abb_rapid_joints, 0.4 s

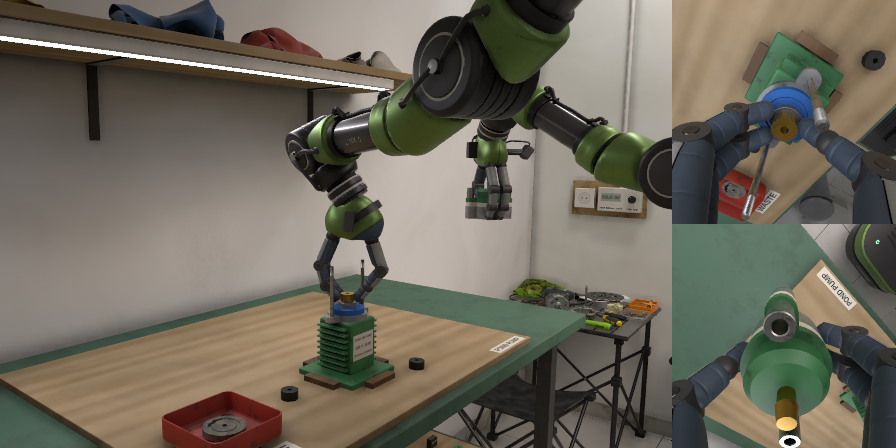R joints 13 18 102 -18 -84 -155, 592 -372 249, 0 0 -100, -75 66 0, 49, tips 0 -33 145, 12 33 146, -12 33 146. L joints -18 46 37 25 -108 46, 641 3 143, 8 4 -100, -90 -44 -9, 19, tips 0 20 144, 12 -17 146, -12 -16 146. Torso joints 759. Base. Camera 60 715 366, 64 -76 -12, -76 -65 0
T_ROB_R: MoveAbsJ [12.8,17.8,102.2,-18.0,-83.6,-155.3], vmax, fine, tool0;
T_ROB_R: g_MoveTo 48.9;
T_ROB_R: Set_thumb [0.0,-32.9,145.0];
T_ROB_R: Set_index [11.5,33.3,146.1];
T_ROB_R: Set_middle [-11.5,32.8,146.2];
T_ROB_L: MoveAbsJ [-17.8,46.4,37.2,24.7,-108.4,46.4], vmax, fine, tool0;
T_ROB_L: g_MoveTo 19.0;
T_ROB_L: Set_thumb [0.0,19.8,143.9];
T_ROB_L: Set_index [11.5,-16.6,145.7];
T_ROB_L: Set_middle [-11.5,-15.9,145.5];
Set_torso [759.2];
Set_base [0.0,0.0,0.0];

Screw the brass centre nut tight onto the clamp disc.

T_ROB_R: MoveAbsJ [12.8,17.9,102.2,-18.0,-83.6,-155.3], vmax, fine, tool0;
T_ROB_R: g_MoveTo 33.8;
T_ROB_R: Set_thumb [0.0,-11.0,139.0];
T_ROB_R: Set_index [11.5,14.4,141.2];
T_ROB_R: Set_middle [-11.5,14.7,142.1];
T_ROB_L: MoveAbsJ [-16.5,41.1,46.8,33.3,-102.1,68.8], vmax, fine, tool0;
T_ROB_L: g_MoveTo 20.5;
T_ROB_L: Set_thumb [0.0,19.1,144.5];
T_ROB_L: Set_index [11.5,-18.6,145.7];
T_ROB_L: Set_middle [-11.5,-19.0,145.5];
Set_base [-0.1,0.0,0.0];
